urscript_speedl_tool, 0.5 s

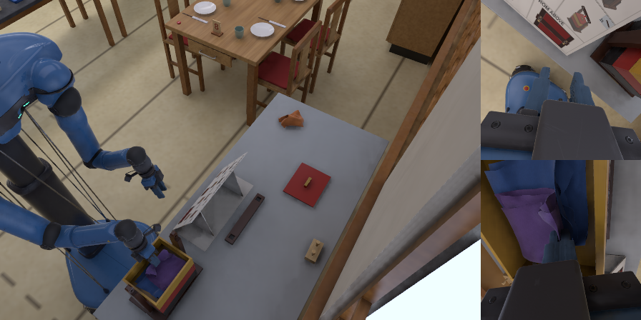R -336 1337 454, 29 94 -19, -78 35 51, 3. L -340 1290 743, 29 94 -18, -6 -17 -98, 31. Base. Camera 1531, 0 82 58, 100 0 0

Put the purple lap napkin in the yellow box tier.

speedl(in_tool([-0.001, 0.002, -0.004, -0.04, 0.02, 0.00]), a=5) # right
rq_move(207) # right
speedl(in_tool([0.000, 0.000, 0.000, 0.00, 0.00, 0.00]), a=5) # left
rq_move(171) # left
set_base([0.000, 0.000, 0.000])
